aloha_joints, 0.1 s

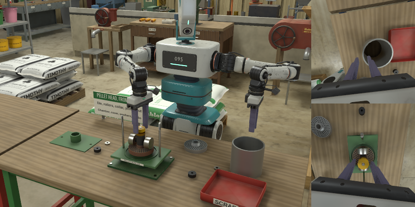R joints 97 -2 -95 50 98 -90 149, 559 12 188, 0 0 -100, 99 -12 0, 58. L joints 107 99 -97 120 93 -100 -65, 307 461 189, 0 0 -100, 100 6 0, 34. Torso joints 382. Base. Camera 1768 793 879, -80 -47 -37, -50 87 -1
[1.871, 1.725, -1.696, 2.092, 1.616, -1.739, -1.138, 0.27, 1.690, -0.033, -1.657, 0.874, 1.717, -1.579, 2.597, 0.46, 0.382, 0.000, 0.000, 0.000]

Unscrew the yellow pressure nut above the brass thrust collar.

[1.871, 1.725, -1.696, 2.091, 1.616, -1.739, -1.138, 0.27, 1.689, -0.033, -1.656, 0.873, 1.716, -1.579, 2.588, 0.14, 0.382, 0.000, 0.000, 0.000]
